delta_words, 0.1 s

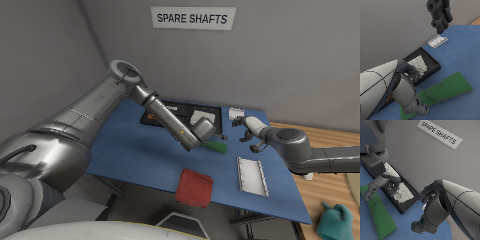R 281 460 361, -6 94 33, -16 -34 93, 60, tips 12 13 134, 25 89 135, 7 89 136, -11 90 132. L 148 555 402, 7 100 2, -25 4 -97, 71, tips 11 -7 134, 25 -94 135, 6 -94 135, -12 -95 131. Base. Head 12 46. Camera 632, 0 72 69, 100 0 0

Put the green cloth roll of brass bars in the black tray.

R left 1 tipaway 0 open 1t500500500i500499500m500500500r500500500 L right 16 near 5 tipaway 0t500500500i501501500m500500500r500500500 B501515499 E500500
